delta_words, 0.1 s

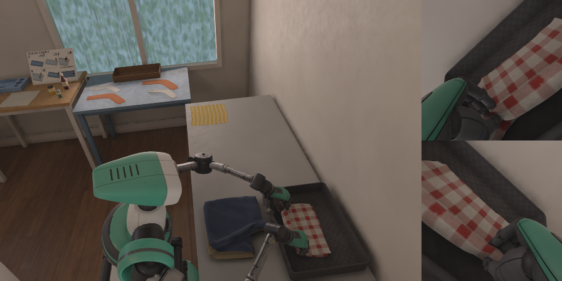R 294 1129 665, 6 100 3, 97 -7 21, 1, tips 17 44 122, 21 61 126, 3 58 125, -13 54 122, -28 55 109. L 276 1124 866, 11 99 2, -99 11 -4, 0, tips 19 -46 121, 21 -61 126, 4 -58 125, -13 -54 122, -28 -55 109. Base. Camera 1173, -4 62 78, 100 6 0

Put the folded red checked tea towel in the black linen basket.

R left 1 down 1 tipaway 0 close 1t502521490i499483494m501491496r500499500l500500500 L right 0t500482491i499518493m500507497r500501500l500500500 B500500500
